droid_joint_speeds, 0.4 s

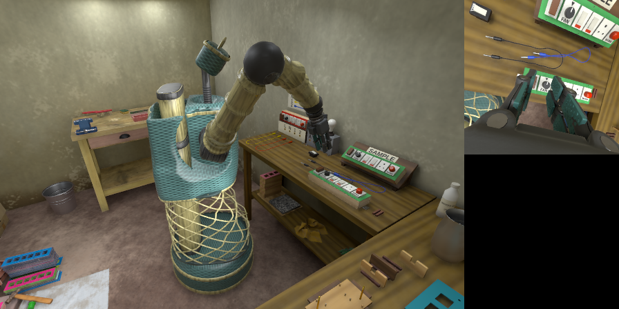R joints 162 38 28 131 -70 -49 40, 596 -204 930, 34 1 -94, 39 -91 13, 31. Torso joints 425. Base. Camera 87 -1261 1444, 5 89 -44, 100 -8 -4

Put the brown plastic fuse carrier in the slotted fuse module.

[0.00, 0.07, 0.06, 0.04, -0.14, -0.03, 0.11, 0.73, 0.000, 0.000, 0.000, 0.000]
